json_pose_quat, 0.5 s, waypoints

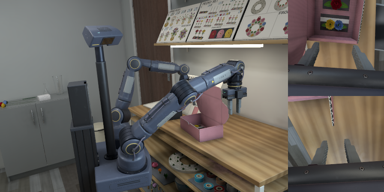R 594 -226 181, 0 0 -100, 100 6 0, 35. L 493 117 143, 1 -26 -97, -100 -6 0, 69. Base. Camera -84 -1265 579, 20 95 -24, 97 -23 -8
{"right": {"position": [0.594, -0.226, 0.181], "rotation": [0.001, -0.686, -0.727, 0.001], "gripper": 0.035}, "left": {"position": [0.493, 0.117, 0.143], "rotation": [0.088, 0.721, -0.681, 0.094], "gripper": 0.069}, "base": [0.000, 0.000, 0.000]}

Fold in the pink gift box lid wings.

{"right": {"position": [0.595, -0.226, 0.181]}, "left": {"position": [0.559, 0.208, 0.182], "rotation": [0.004, 0.728, -0.685, 0.000]}}
